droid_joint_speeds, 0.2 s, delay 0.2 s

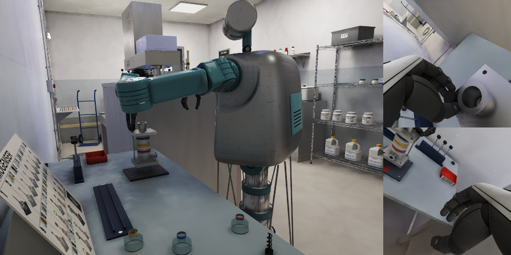R joints 96 55 -83 127 77 -63 31, 420 -128 258, 0 0 -100, 70 71 0, 38, tips 14 20 124, 24 73 125, 7 73 125. L joints 66 68 -58 118 74 -64 15, 467 269 207, 0 1 -100, -85 53 1, 19, tips 15 -31 124, 24 -65 125, 6 -65 125. Torso joints 365. Base. Camera -372 1018 393, 56 -81 -18, -82 -57 -3

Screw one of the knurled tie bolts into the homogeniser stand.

[0.00, 0.00, 0.00, 0.00, 0.00, 0.00, -0.01, 0.60, 0.000, 0.000, 0.000, 0.000, 0.000, 0.000, 0.000, 0.000, 0.000, 0.04, 0.00, 0.07, -0.64, 1.41, 0.35, -2.50, 0.98, 0.000, 0.000, 0.000, 0.000, 0.000, 0.000, 0.000, 0.000, 0.000, 0.000, 0.000, 0.000, 0.00]
